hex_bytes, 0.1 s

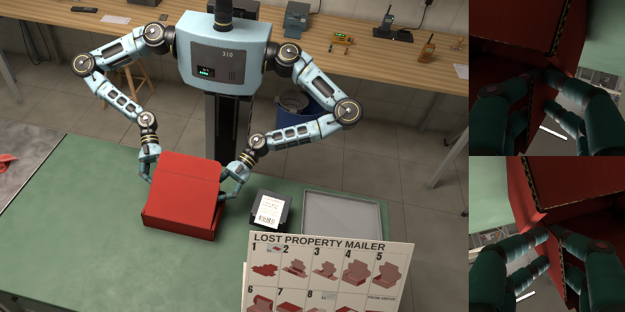R -220 955 739, 21 42 -88, 95 -29 9, 0, tips 18 -5 128, 19 8 131, -19 10 132, -19 -4 129. L -4 955 688, -58 42 -70, 82 28 -51, 0, tips 19 3 130, 19 -10 132, -19 -10 132, -19 3 129. Base. Camera 1882, 3 74 67, 100 -5 0

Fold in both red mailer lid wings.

800800800800800800FCB8007E88018008288038008228028007E8801800800800800800800FD28008228028007E97FD8007E87FC80081D807800800800
